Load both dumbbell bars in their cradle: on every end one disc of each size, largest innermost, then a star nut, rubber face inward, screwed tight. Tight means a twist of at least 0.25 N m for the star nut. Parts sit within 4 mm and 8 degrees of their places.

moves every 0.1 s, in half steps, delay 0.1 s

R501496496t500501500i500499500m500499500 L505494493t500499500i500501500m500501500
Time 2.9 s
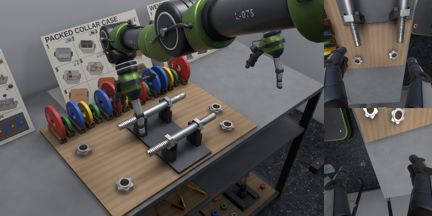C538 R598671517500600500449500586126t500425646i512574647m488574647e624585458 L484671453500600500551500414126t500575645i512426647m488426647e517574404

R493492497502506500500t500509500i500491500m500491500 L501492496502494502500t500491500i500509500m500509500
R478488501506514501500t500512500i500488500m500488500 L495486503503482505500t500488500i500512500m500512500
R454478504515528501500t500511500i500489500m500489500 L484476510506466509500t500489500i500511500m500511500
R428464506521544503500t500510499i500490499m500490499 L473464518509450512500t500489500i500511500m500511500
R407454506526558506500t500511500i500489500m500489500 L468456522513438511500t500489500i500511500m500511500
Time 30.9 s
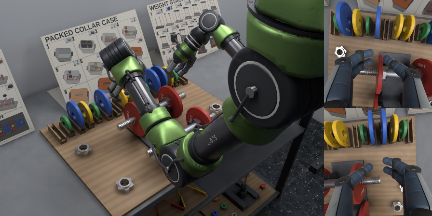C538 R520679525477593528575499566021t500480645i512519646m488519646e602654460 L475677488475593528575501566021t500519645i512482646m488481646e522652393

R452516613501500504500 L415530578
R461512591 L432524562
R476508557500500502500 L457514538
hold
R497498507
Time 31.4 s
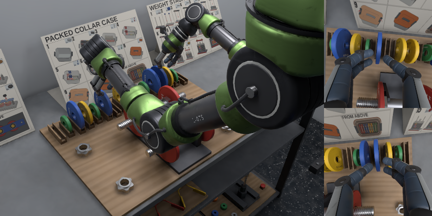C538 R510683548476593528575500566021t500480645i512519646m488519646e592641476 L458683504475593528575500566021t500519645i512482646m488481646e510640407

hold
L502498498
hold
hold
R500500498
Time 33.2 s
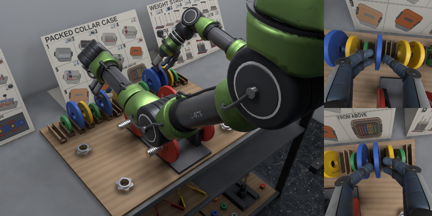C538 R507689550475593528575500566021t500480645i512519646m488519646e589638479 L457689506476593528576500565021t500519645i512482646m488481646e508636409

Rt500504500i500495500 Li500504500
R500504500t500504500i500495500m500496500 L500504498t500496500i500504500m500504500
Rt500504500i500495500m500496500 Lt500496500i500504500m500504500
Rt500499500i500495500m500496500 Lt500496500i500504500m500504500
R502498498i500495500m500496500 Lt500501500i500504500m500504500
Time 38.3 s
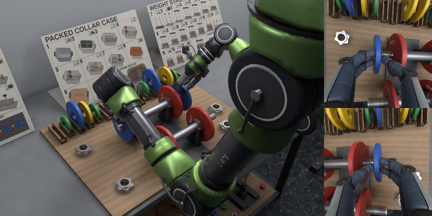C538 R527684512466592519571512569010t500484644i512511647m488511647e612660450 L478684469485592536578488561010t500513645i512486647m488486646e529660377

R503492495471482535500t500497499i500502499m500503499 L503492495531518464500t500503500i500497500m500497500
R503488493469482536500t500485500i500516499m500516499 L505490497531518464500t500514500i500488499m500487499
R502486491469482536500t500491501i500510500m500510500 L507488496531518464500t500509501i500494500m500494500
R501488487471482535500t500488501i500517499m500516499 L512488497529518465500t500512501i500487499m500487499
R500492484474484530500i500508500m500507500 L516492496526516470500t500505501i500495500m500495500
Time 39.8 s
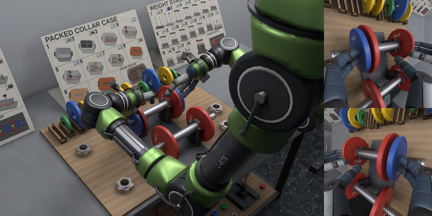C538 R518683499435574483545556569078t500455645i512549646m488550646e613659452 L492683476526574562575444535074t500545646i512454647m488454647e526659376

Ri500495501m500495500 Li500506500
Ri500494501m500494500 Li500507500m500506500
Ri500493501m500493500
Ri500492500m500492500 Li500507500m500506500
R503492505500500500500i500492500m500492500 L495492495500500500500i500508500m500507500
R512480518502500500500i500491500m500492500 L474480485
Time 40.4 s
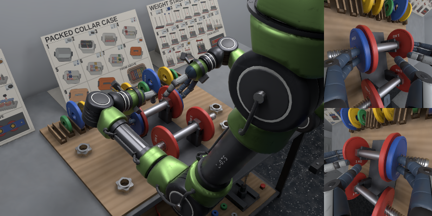C538 R517683499435574483546556569076t500455645i512548646m488548646e613660451 L492683477525574562575444536074t500545646i512454647m488454647e527659376

R511472539506504492500t500509500i500499500m500499500 L447470483495496507500t500492500i500501500m500501500
R499470562515508482500t500512500i500503500m500502500 L416468490485492518500t500488500i500497500m500497500
R481480580521514475500t500512500 L393478508477486526500t500488500i500494500m500495500
R464490596527516467500t500512500m500503500 L374490522473482533500t500488500
R454502605529518465500t500512500 L364500533469482536500t500488500
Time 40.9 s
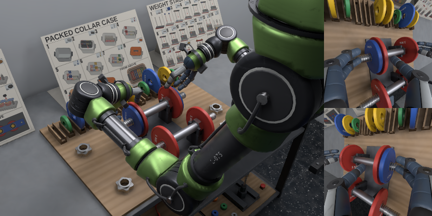C538 R517679509442581492554546571063t500466645i512547646m488546646e610657456 L478679475516581557578454543062t500534646i512455647m488455647e521657379

R449506610531520464500t500512500 L358508536469480538500t500488500
R447510610533520464500t500502499i500495500m500495500 L359510538469480538500t500497499i500504500m500504500
R447512610533520466500t500508497i500487500m500486500 L361514537469480538500t500491496i500513499m500513499
R451512601530518469500t500503500i500493500m500493500 L374512534471482535500t500497500i500507500m500507500
R460510585525516474500i500488500m500488500 L397510527476486530500i500512500m500512500
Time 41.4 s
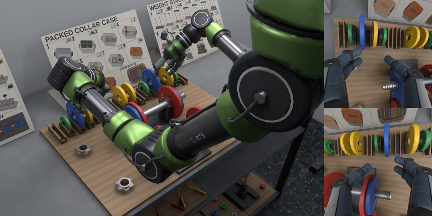C538 R506682532464592517570515569044t500479644i512540646m488539646e596648469 L449682483488592538578485560043t500520644i512461647m488461646e507647392

R472506559518510482500i500488500m500488500 L428506518484490522500i500512500m500512500
R485502532512506489500i500488500m500488500 Li500512500m500512500
R496500511i500488500m500488500 L486500503i500512500m500512500
Rt500502500i500495500m500495500 Lt500495498i500503499m500503499
Rt500512496i500492498m500493498 Lt500485494i500510497m500509497
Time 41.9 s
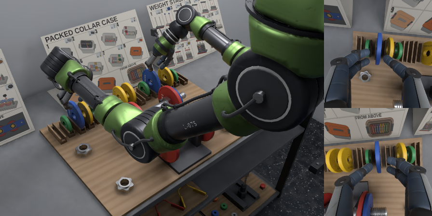C538 R501683542475593527575501566029t500480645i512527647m488526647e588640475 L437683485476593529576499565028t500520646i512474647m488475647e500639399

Rt500500501i500497500m500497500 Lt500501500i500505500m500505500
Rt500497500i500496500m500496500 L502498500498500500500t500496499i500506499m500506499
Rt500496502i500501501m500501501 Lt500508503i500499501m500499501
R500504502t500497500i500498500m500498500 L500504502t500501500i500501500m500501500
R497516505i500498500 L497514507t500506502i500500501m500500501
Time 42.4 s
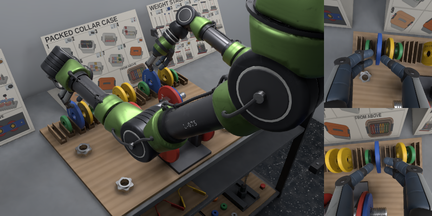C538 R501683542475593528575501566022t500482645i512521646m488520646e588640475 L437683486476593528576500565017t500515644i512481646m488481645e500638399

R492528510502500500500t500499500m500498500 L494526510m500500501
R490536510 L492536512t500503501
R490536510 L492536510
R494530508 L494530510
R497520505t500504500i500496500m500496500 L497520505t500495500i500504500m500505500
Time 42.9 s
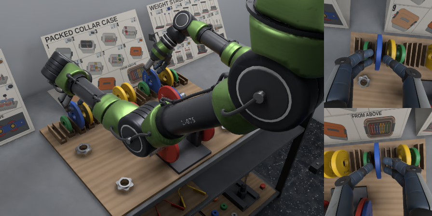C538 R500689544475593528575500566021t500481645i512519646m488519646e586638476 L435689488476593528576500565021t500520645i512482646m488481646e499636401

R498512502500500500500 L500512502
Rt500505500i500496500m500496500 Li500505500m500505500
Rt500505500i500496500m500496500 Lt500495500i500505500m500505500
Rt500504500i500496500m500496500 Lt500495500i500505500m500505500
Rt500499500i500496500m500496500 Lt500498500i500505500m500505500
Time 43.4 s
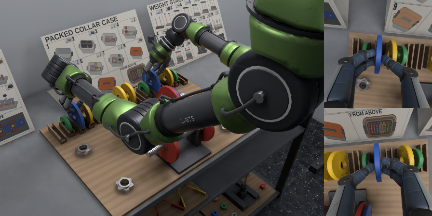C538 R499692545475593528575500566010t500486645i512514646m488514646e585637477 L435692489476593528576500565010t500514646i512487647m488487647e498635402

Rt500499500i500495500m500495500 Li500501500m500501500
Rt500506498i500497499m500497499 L502500498t500489495i500507497m500508497
Rt500517493i500491496m500491496 Lt500480490i500514493m500514493
Rt500525487i500485492m500485492 Lt500474485i500519490m500520490
R502498498t500525486i500482491m500482491 Lt500476486
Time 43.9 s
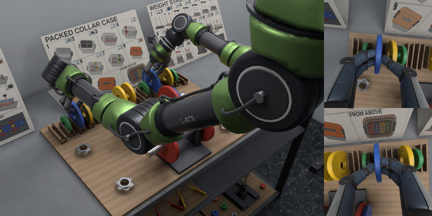C538 R499692545475593528575500566006t500488645i512511646m488511646e585637477 L435692489476593528576500565005t500512645i512489646m488489646e498635402

Ri500481491m500481491 L502498500t500476487i500519491
L502498500
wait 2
R502476500 L500478498
R503456497 L502458498
R514434491 L511436487
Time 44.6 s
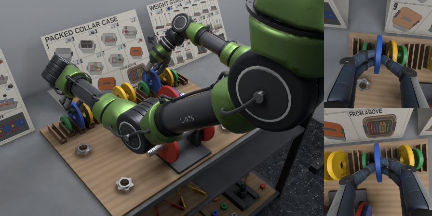C538 R499692545476593528575500566005t500489644i512511646m488511646e585637477 L434692489476593528576500565005t500511644i512489646m488489646e498635402

R534424478502498500500 L529424473
R570432454504498499500 L560436446
R598450435503498497500 L587450421
R618472422503498497500 L604470405
R622488415503498495500 L611484399
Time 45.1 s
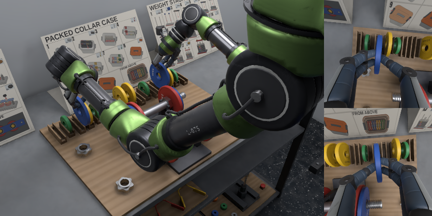C538 R509680538476592530575498567005t500489644i512511646m488511646e592644471 L443681481476593528576500565005t500511644i512489646m488489646e504643396

R621498409 L610496397
R615504402 L610502397498500500500
R610506397 L610506397
R607506392 L612506397
R604508389498500500500 L613508399
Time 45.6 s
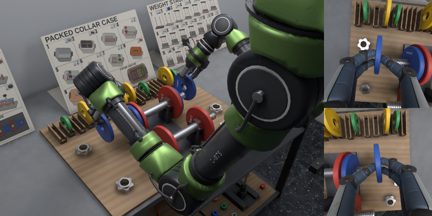C538 R532681520477592531574496567005t500489644i512511646m488511646e609658454 L465681461475593528576501565005t500511644i512489646m488489646e523657379

R601508385t500522488i500480490m500480490 L613508399
R597510382497502503500 L613508401
R591508383497502503500 L612508405
R577508395497504505500 L601506418502500500500
R561504415497502503500 L584504436
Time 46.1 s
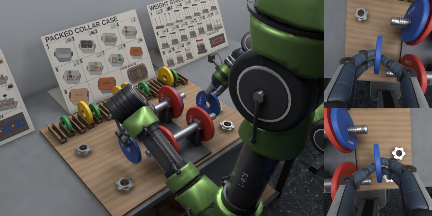C538 R550683500476593530574498567005t500489644i512511646m488511646e627664433 L485683443475593528576501565005t500511644i512489646m488489646e543664360

R537502445497502503500 L554500459
R518498471
hold
Lt500477488i500520490m500520490
hold
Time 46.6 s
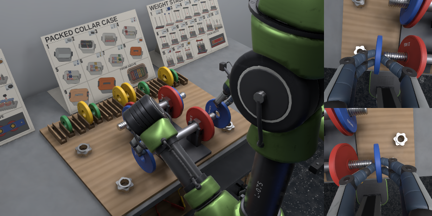C538 R558684489475593528575500566005t500489644i512511646m488511646e636663422 L496684435475593528576500565005t500511644i512489646m488489646e553664350

hold
hold
hold
R503496497
R503496497
hold
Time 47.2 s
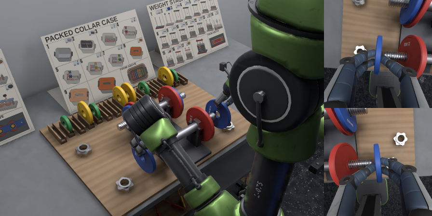C538 R558684489475593528575500566005t500489644i512511646m488511646e636663422 L496684435475593528576500565005t500511644i512489646m488489646e553664350

hold
hold
R497494495503502497500 L506494501498498502500
R490492490507502494500 L510494506495498505500
R485492489507502494500 L514494509
R487492487 L514494509
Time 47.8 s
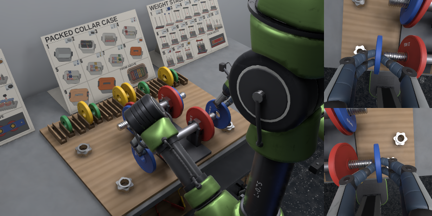C538 R558684489476593529576499565005t500489644i512511646m488511646e636663422 L496684435475593528575501566005t500511644i512489646m488489646e553664350

R489494486 L516494509
R488494484498500502500 L516494509502500500500
R488494482497498505500 L519494510505502497500
R486494483495498505500 L519494512507504494500
R483494481497498505500 L522496514
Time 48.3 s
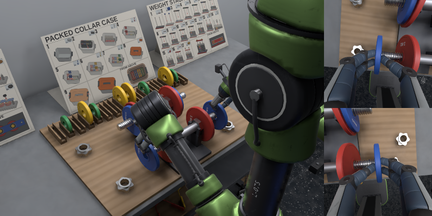C538 R554684486478593530576497565005t500489644i512511646m488511646e636663423 L499684438473593526575503566005t500511644i512489646m488489646e552664350

R481500480497498505500t500517492i500484493m500485493 L522500516t500483492i500516493m500516493
R486500485492494510500t500506498i500494498m500495498 L517498511508504492500t500494498i500506498m500506498
R493498489485490518500t500499500i500501500m500501500 L510498506515508482500t500501500i500499500m500499500
R503494495477488526500t500498500i500502500m500502500 L504496499521512475500t500502500i500498500m500498500
R503492497472484531500t500501499i500500499m500499500 L502496498526516470500t500499499i500500499m500501500
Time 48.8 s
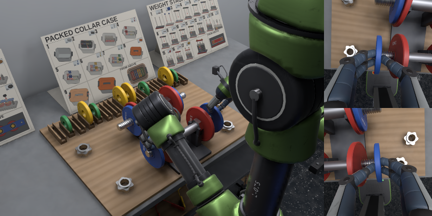C538 R551684483473593527575502567006t500488645i512512646m488512646e636663423 L502684441478593530577497564006t500512645i512489647m488489647e552664350

R503494497471482533500t500500499i500500499m500500499 L502494498529518467500t500500499i500500499m500500499
R503492497471482535500t500496499i500503499m500502499 L502492498531518464500t500503499i500497499m500497499
R503490495471482535500t500485500i500512499m500512499 L503488497531518464500t500515500i500487500m500486499
R503488493469482536500t500492501i500506500m500506500 L507488496529518465500t500508501i500494500m500493500
R501488487471482535500t500488501i500513500m500513499 L512488497527518467500t500512501i500487500m500487500
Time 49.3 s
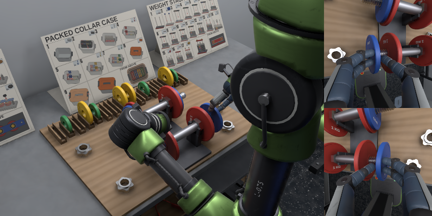C538 R551683482450587503562533571019t500483644i512519646m488518646e634664423 L503683441505586550579466551018t500517644i512482646m488482646e552664352

R500492484474484532500t500495501i500505501m500506500 L516492496526518470500t500505501i500495500m500495500
R500502480482488522500t500487501i500513500m500513500 L520502498519512477500t500512500i500487500m500488500
R497512476t500482500i500520499m500521499 L525514501t500518500i500480499m500481499
R485512471t500484500i500522499m500522499 L533516511i500478499m500479499
R472508465i500518498 L540510522i500482498m500482499
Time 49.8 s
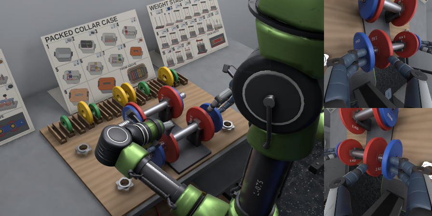C538 R551682479435575485546555570047t500468646i512533647m488532646e633664424 L506682441525575561576445536046t500531646i512468647m488468647e550664354

R463502461i500503500m500502500 L544502531i500496500m500495500
R459500462i500495501m500495501 L545500535i500504501
R463500465i500491502m500492502 L538500532t500501500i500507501m500506501
R472500474i500492501m500494501 L530500524i500507501m500506501
R484498483i500494501m500495501 L520498514
